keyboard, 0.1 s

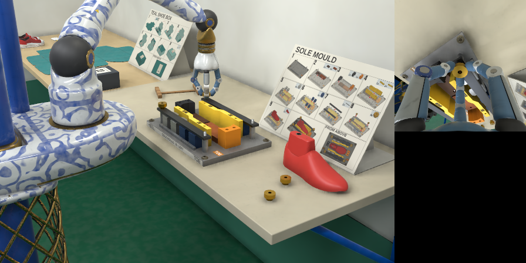R 24 574 1665, -1 100 1, 86 1 -52, 23, tips 0 -20 146, 16 10 146, -17 10 147. Base. Camera 1487, -1 40 92, 100 1 0

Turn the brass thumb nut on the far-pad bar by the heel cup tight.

> a1 e13 x15
